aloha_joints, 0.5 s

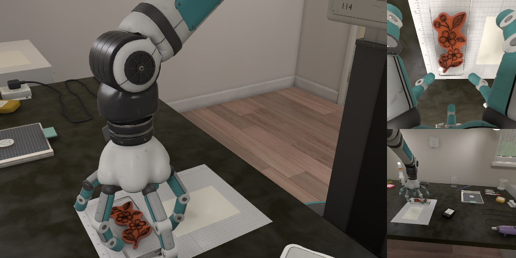R joints -5 77 46 4 56 -119, 773 81 43, 1 5 -100, -53 85 4, 156, tips 0 -110 134, 99 -32 136, 26 35 146, -61 84 136, -41 -13 147. Torso joints 716. Camera 958 495 428, -50 -74 -44, -83 56 0
[-0.094, 1.342, 0.809, 0.061, 0.979, -2.072, 0.99, 0.000, -0.110, 0.134, 0.099, -0.032, 0.136, 0.026, 0.035, 0.146, -0.061, 0.084, 0.136, -0.041, -0.013, 0.147, 0.716]

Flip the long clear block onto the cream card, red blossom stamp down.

[-0.093, 1.391, 0.782, 0.064, 0.947, -2.063, 1.00, 0.000, -0.117, 0.128, 0.105, -0.034, 0.133, 0.026, 0.035, 0.146, -0.064, 0.088, 0.134, -0.040, -0.013, 0.147, 0.716]
